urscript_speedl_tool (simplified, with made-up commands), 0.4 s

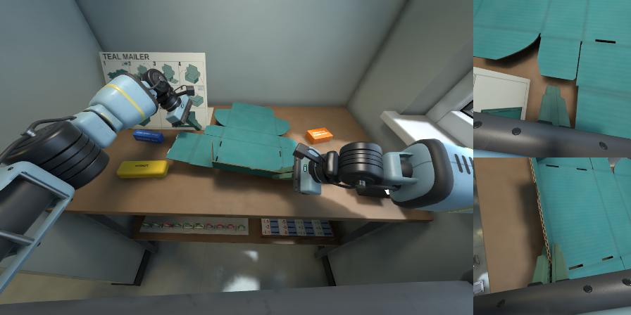R 123 393 276, -58 72 39, 15 -38 91, 3. L -155 394 510, 50 86 11, -12 19 -97, 0. Base. Head -2 49. Camera 456, 0 75 66, 100 0 0

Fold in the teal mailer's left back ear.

right: speedl(in_tool([0.000, 0.000, -0.003, 0.00, 0.01, 0.00]), a=5)
right: rq_move(254)
left: speedl(in_tool([0.064, 0.001, 0.054, 0.00, 0.03, 0.00]), a=5)
left: rq_move(255)
set_base([0.000, 0.000, 0.000])
set_head([0.00, 0.00])
